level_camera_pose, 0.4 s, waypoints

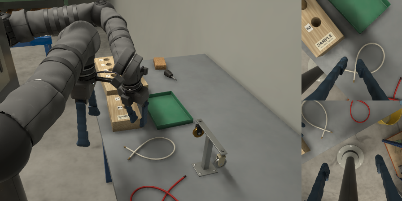R -163 490 628, 0 100 0, -4 0 -100, 124. L -31 600 810, 12 97 21, 83 2 -55, 24. Camera 1556, 1 54 84, 100 -2 0
R459622407500600500496500400124 L492650453512597521583502445024

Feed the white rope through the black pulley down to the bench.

L494667444513597522586500449024
